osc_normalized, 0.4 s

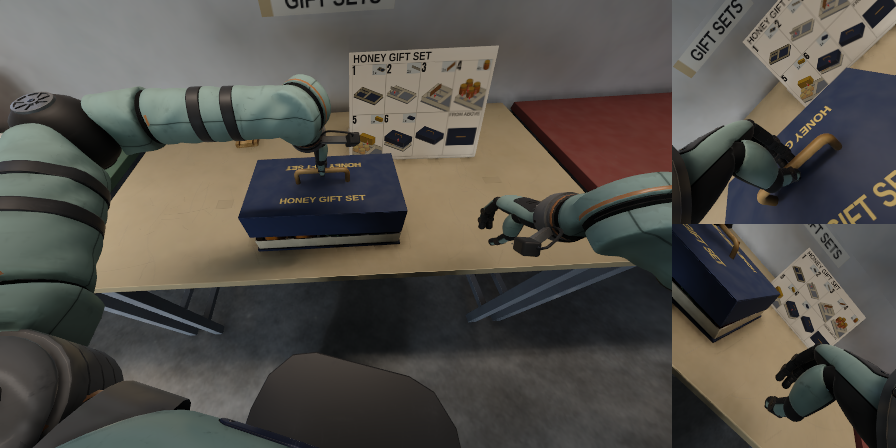R 452 -200 141, 0 1 -100, 96 26 0, 22, tips 13 22 104, 18 57 105, 3 56 105. L 547 153 161, -5 -4 -100, -96 -28 6, 6, tips 13 -28 104, 18 -46 106, 4 -47 105. Base. Camera 165 18 509, 55 16 -82, 22 -97 -4

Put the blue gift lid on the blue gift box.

[0.000, 0.000, 0.000, 0.000, 0.000, 0.000, 0.46, 0.000, 0.000, 0.000, 0.000, 0.000, 0.000, 0.000, 0.000, 0.000, -0.011, -0.012, 0.001, 0.000, 0.000, 0.000, 1.00, 0.000, 0.000, 0.000, 0.000, 0.000, 0.000, 0.000, 0.000, 0.000, 0.000, 0.000, 0.000]
